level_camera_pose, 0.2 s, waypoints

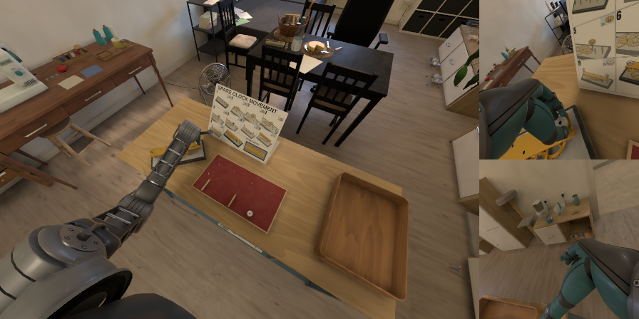R 503 494 -317, 26 57 78, 83 29 -48, 96, tips 15 -12 123, 21 106 124, 4 106 125, -13 107 122. L -226 690 537, 0 100 0, 35 0 -94, 18, tips 16 -30 124, 24 -62 125, 6 -64 125, -10 -40 62. Base. Head 36 59. Camera 787, 0 85 52, 100 0 0
R626624171526557578583529452096t500500500i500500500m500500500r500500500 L443673384500600500535500406018t500500500i500500500m500500500r500500500 B500500500 E500500

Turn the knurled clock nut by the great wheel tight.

R626623171526557578583529451096 L443673384500600500450500413003t500485495i499506498m500508497r500500497
